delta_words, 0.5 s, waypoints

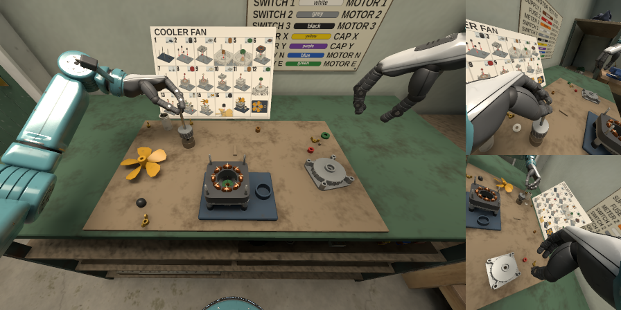R 287 196 297, 0 100 0, -71 0 71, 30, tips 15 24 124, 24 69 126, 6 69 125. L -147 255 399, 70 56 -44, -57 7 -82, 1, tips 15 -38 124, 24 -54 125, 6 -54 125. Base. Head 0 48. Camera 399, 0 74 67, 100 0 0

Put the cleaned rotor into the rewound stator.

R right 0 open 1t500500500i500500500m500500500 L right 28 up 65 near 40 cw 1 tipleft 1 close 1t501485494i498507497m500508496 B500500500
